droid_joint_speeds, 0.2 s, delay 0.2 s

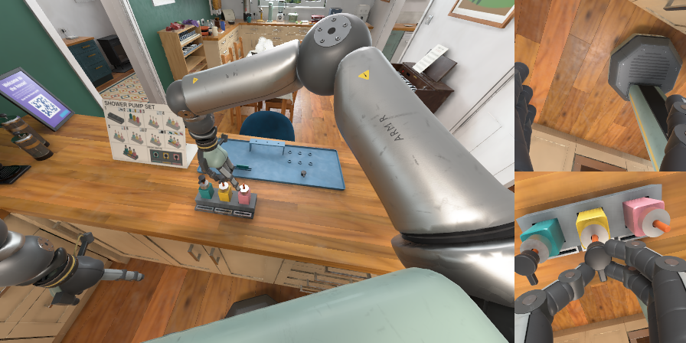R joints 115 -3 -119 80 -69 32 -69, 537 31 1118, -4 -6 -100, -49 -87 8, 8, tips 0 -14 144, 23 13 146, 0 11 146, -23 78 145. L joints 125 85 -134 143 -82 -6 -123, 299 362 1038, 0 0 -100, 0 -100 0, 126, tips 0 76 145, 23 -74 147, 0 -74 147, -23 -74 147. Torso joints 864. Base. Camera 132 -14 1589, 65 -15 -75, -22 -98 0

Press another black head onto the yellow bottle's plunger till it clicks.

[-0.05, -0.01, -0.02, -0.02, 0.03, -0.03, 0.00, 1.00, 0.000, 0.000, 0.000, 0.000, 0.000, 0.000, 0.000, 0.000, 0.000, 0.000, 0.000, 0.000, 0.00, 0.00, 0.00, -0.01, 0.00, 0.00, -0.01, 0.00, 0.000, 0.000, 0.000, 0.000, 0.000, 0.000, 0.000, 0.000, 0.000, 0.000, 0.000, 0.000, 0.000, 0.000, 0.000, 0.00]
